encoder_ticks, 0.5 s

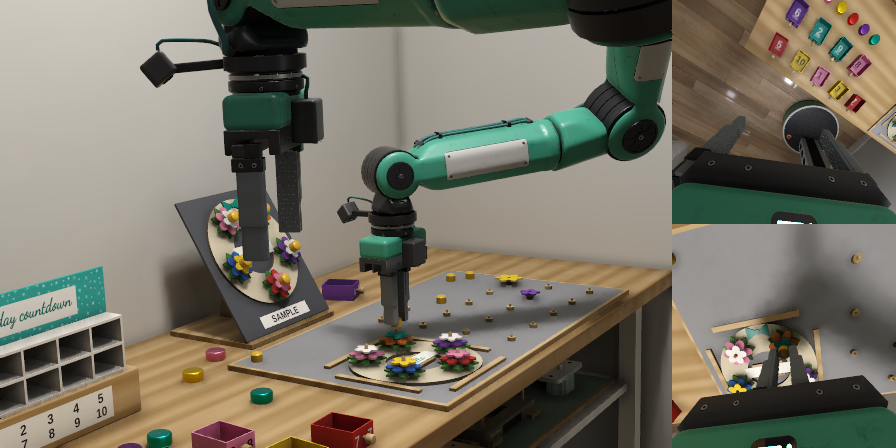R joints 5 27 -29 93 26 -85 52, 452 -259 65, 0 0 -100, -42 -91 0, 16. L joints 30 63 -44 116 64 -91 43, 467 363 310, 0 0 -100, 0 -100 0, 110. Torso joints 945. Base. Camera 236 1246 483, 19 -96 -18, -98 -19 -4
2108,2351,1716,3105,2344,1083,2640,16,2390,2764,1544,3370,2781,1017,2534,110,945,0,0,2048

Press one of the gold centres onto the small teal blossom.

2107,2347,1714,3091,2340,1096,2636,0,2390,2764,1544,3370,2780,1017,2534,110,945,0,0,2048
